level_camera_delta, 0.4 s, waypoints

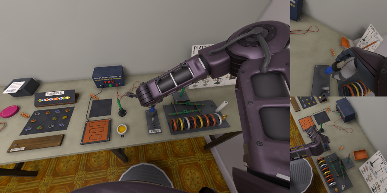R 37 436 307, -1 100 -1, 45 1 89, 33, tips 13 17 105, 20 62 105, 5 62 105, -8 34 54, -18 33 48. Base. Head 7 51. Camera 561, 0 78 63, 100 0 0

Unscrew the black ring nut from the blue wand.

R501499500500608498500t500500500i500499500r500500501l500500500 B500500500
